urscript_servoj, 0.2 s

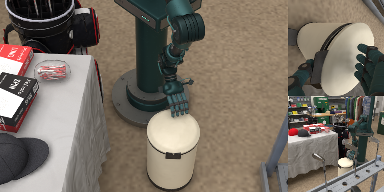R joints -68 96 120 2 -72 4, 188 390 389, 24 55 -80, 33 72 60, 86, tips 0 -54 144, 35 50 147, 12 50 147, -12 50 147, -35 50 147. Camera 1123 1218 1885, -44 -50 -75, -75 66 0
servoj([-1.1782, 1.6678, 2.0880, 0.0394, -1.2619, 0.0682])
rq_move(81)
set_thumb([0.000, -0.054, 0.144])
set_index([0.035, 0.050, 0.147])
set_middle([0.012, 0.050, 0.147])
set_ring([-0.012, 0.050, 0.147])
set_little([-0.035, 0.050, 0.147])

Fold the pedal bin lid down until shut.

servoj([-1.1932, 1.6812, 2.0774, 0.0746, -1.2735, 0.1022])
rq_move(84)
set_thumb([0.000, -0.052, 0.145])
set_index([0.035, 0.051, 0.147])
set_middle([0.012, 0.051, 0.147])
